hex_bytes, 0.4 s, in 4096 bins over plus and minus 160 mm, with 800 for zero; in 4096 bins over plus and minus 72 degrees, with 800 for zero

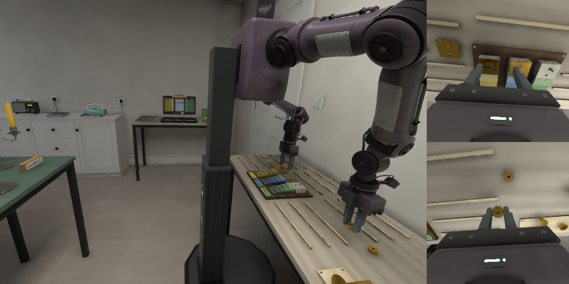R 445 394 499, 0 100 0, 16 0 -99, 25. L 411 399 968, 0 100 0, 17 0 -99, 69. Base. Camera 478, 1 28 96, 100 -4 0

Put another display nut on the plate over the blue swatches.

8643287F5800800800E1F88B3628167FF7FF7F25FA800800800
